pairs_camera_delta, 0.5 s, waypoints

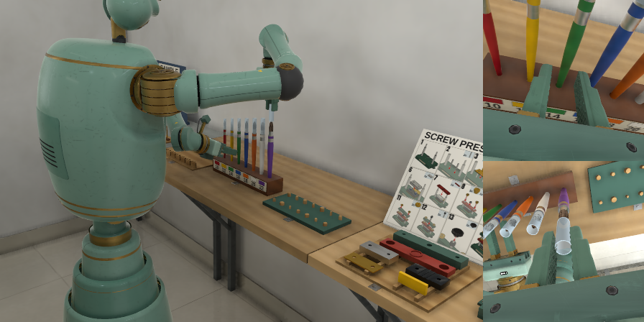R 96 -174 1577, -1 94 33, 62 27 -73, 16. L -38 -36 1744, 72 17 67, 62 27 -74, 26. Base. Camera 647, 1 -94 -33

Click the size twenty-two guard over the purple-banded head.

R: position x=+0 y=+39 z=+13 grip=-16 | L: position x=+0 y=+0 z=+0 | base forward=+0 left=+0 turn_left=+0.0
